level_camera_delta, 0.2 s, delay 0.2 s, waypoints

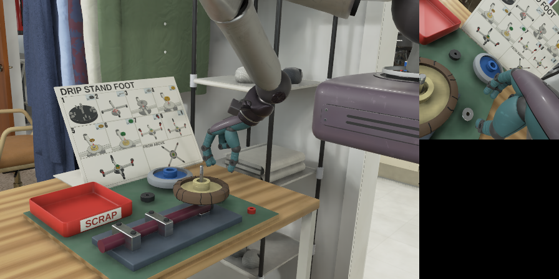R 37 333 994, -3 100 3, -78 -4 62, 44, tips 15 16 124, 24 76 125, 7 76 125, -10 42 59, -22 41 54. Camera 447, 1 26 96, 100 -3 0

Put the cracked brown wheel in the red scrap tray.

R490447479500500499501t500501500i500501500m500501500r500500504l501499503
